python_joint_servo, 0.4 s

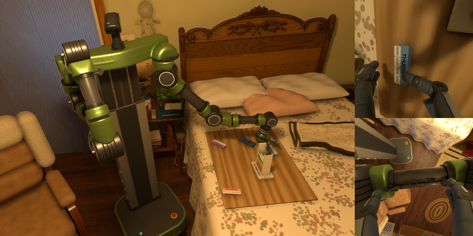R joints 0 79 129 0 112 0, 259 -219 1409, 0 0 -100, 100 0 0, 126, tips 0 -75 146, 12 74 147, -12 74 147. L joints 60 36 52 3 -108 8, 382 744 783, 13 32 -94, -36 -87 -34, 48, tips 0 -13 132, 12 -78 145, -12 -78 145. Torso joints 605. Base. Camera 1205 -311 1881, -74 38 -55, 49 87 -7
right.servo_j([0.003, 1.384, 2.256, 0.001, 1.946, -0.002])
right.gripper.move(0.126)
right.move_thumb(0.000, -0.075, 0.146)
right.move_index(0.012, 0.074, 0.147)
right.move_middle(-0.012, 0.074, 0.147)
left.servo_j([1.047, 0.629, 0.915, 0.046, -1.891, 0.138])
left.gripper.move(0.048)
left.move_thumb(0.000, -0.013, 0.132)
left.move_index(0.012, -0.078, 0.145)
left.move_middle(-0.012, -0.078, 0.145)
torso.move(0.605)
base.move(0.000, 0.000, 0.000)

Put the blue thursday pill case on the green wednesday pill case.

left.servo_j([1.047, 0.635, 0.882, 0.045, -1.864, 0.135])
